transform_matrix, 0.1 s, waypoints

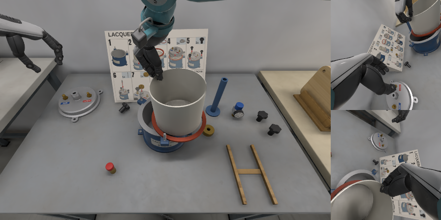R 523 20 1019, -7 -34 -94, 66 69 -30, 0, tips 15 42 124, 19 54 125, 4 55 124. L 562 343 1034, 0 0 -100, -70 71 0, 43, tips 15 -18 125, 21 -76 126, 4 -76 125. Base. Head 0 50. Camera 176 0 1282, 64 0 -77, 0 -100 0
right matrix: -0.750 0.657 -0.071 0.523 0.638 0.692 -0.339 0.020 -0.174 -0.300 -0.938 1.019; gripper: 0.000; thumb: 0.015 0.042 0.124; index: 0.019 0.054 0.125; middle: 0.004 0.055 0.124
left matrix: -0.710 -0.704 -0.004 0.562 -0.704 0.710 0.001 0.343 0.002 0.003 -1.000 1.034; gripper: 0.043; thumb: 0.015 -0.018 0.125; index: 0.021 -0.076 0.126; middle: 0.004 -0.076 0.125
base: 0.000 0.000 0.000
head: -0.002 0.872

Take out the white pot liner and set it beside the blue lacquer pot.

right matrix: -0.754 0.653 -0.071 0.527 0.633 0.696 -0.339 0.027 -0.172 -0.300 -0.938 1.020; gripper: 0.001; thumb: 0.018 0.069 0.111; index: 0.020 0.037 0.117; middle: 0.004 0.046 0.120
left matrix: -0.703 -0.711 0.003 0.562 -0.711 0.703 -0.002 0.342 0.000 -0.003 -1.000 1.035; thumb: 0.015 -0.018 0.124
head: -0.002 0.890
